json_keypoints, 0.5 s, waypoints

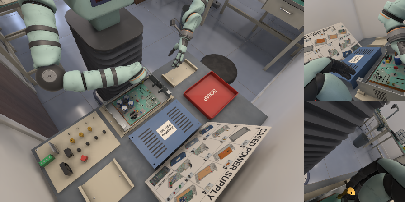R 331 -26 53, 5 4 -100, -50 87 1, 9, tips 13 27 104, 18 49 105, 3 48 105. L 380 124 152, -12 -49 -86, -83 53 -19, 78, tips 12 6 104, 18 -84 105, 3 -85 106. Base. Camera 699 -352 731, -31 37 -88, 65 75 8
{"right": {"points": [324.9, -30.5, 172.5, 337.9, -38.4, 52.5, 323.4, -13.2, 52.8], "thumb": [13.0, 26.9, 104.4], "index": [17.8, 48.7, 105.0], "middle": [3.2, 48.4, 105.3]}, "left": {"points": [394.4, 182.9, 255.1, 339.2, 149.5, 142.7, 420.1, 97.8, 160.9], "thumb": [12.4, 5.6, 104.3], "index": [17.8, -84.5, 105.1], "middle": [3.4, -84.8, 105.5]}, "base": [0.0, 0.0, 0.000]}

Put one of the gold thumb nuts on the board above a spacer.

{"right": {"points": [325.4, -30.5, 169.1, 336.1, -34.5, 49.2, 326.1, -17.2, 49.4], "thumb": [13.2, 36.6, 101.4], "index": [17.2, 43.8, 103.3], "middle": [3.8, 44.2, 103.6]}, "left": {"points": [394.4, 182.5, 255.3, 339.2, 149.2, 143.0, 420.1, 97.5, 161.0], "thumb": [12.5, 7.4, 103.4], "index": [17.7, -85.0, 105.0], "middle": [3.3, -84.4, 104.7]}, "base": [0.1, 0.3, 0.000]}
